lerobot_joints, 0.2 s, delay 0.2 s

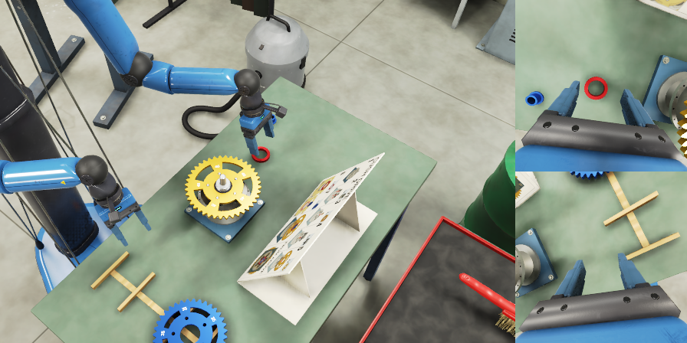R joints -29 -13 114 -15 -81 -126, 413 -96 968, 42 -6 -91, -40 -91 -13, 60. L joints 19 12 87 7 -86 159, 545 350 961, 25 -3 -97, -5 -100 2, 76. Torso joints 845. Base. Camera 1013 -506 2179, -28 50 -82, 86 51 1
{"right_j1.pos": -28.9, "right_j2.pos": -12.9, "right_j3.pos": 113.8, "right_j4.pos": -14.8, "right_j5.pos": -80.6, "right_j6.pos": -126.0, "right_grip.pos": 64, "left_j1.pos": 19.1, "left_j2.pos": 12.4, "left_j3.pos": 86.8, "left_j4.pos": 6.5, "left_j5.pos": -85.8, "left_j6.pos": 158.8, "left_grip.pos": 80, "t1.pos": 845.0, "forward.pos": 0.0, "left.pos": 0.0, "turn_left.pos": 0.0}

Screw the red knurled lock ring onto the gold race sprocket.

{"right_j1.pos": -28.9, "right_j2.pos": -13.0, "right_j3.pos": 113.8, "right_j4.pos": -14.8, "right_j5.pos": -80.6, "right_j6.pos": -126.0, "right_grip.pos": 64, "left_j1.pos": 17.5, "left_j2.pos": 18.2, "left_j3.pos": 75.9, "left_j4.pos": 0.8, "left_j5.pos": -91.1, "left_j6.pos": 162.3, "left_grip.pos": 80, "t1.pos": 845.0, "forward.pos": 0.1, "left.pos": -0.1, "turn_left.pos": 0.0}
